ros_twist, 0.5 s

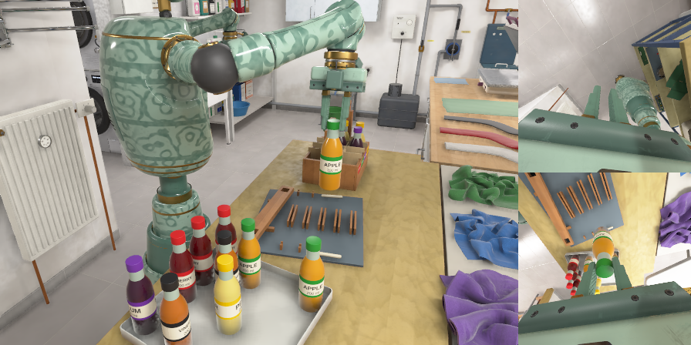R 276 -580 1189, -14 -14 -98, 69 -73 1, 28. L 414 493 1160, 0 0 -100, 3 -100 0, 16. Base. Camera -180 -1239 1440, 35 84 -42, 92 -39 -2

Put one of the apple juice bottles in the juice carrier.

right_twist: {linear: {x: 0.122, y: 0.098, z: 0.000}, angular: {x: 0.00, y: 0.00, z: 0.00}}
right_gripper: {position: 0.000}
left_twist: {linear: {x: 0.000, y: 0.000, z: 0.000}, angular: {x: 0.00, y: 0.00, z: 0.00}}
left_gripper: {position: 0.016}
cmd_vel: {linear: {x: 0.000, y: 0.000}, angular: {z: 0.000}}
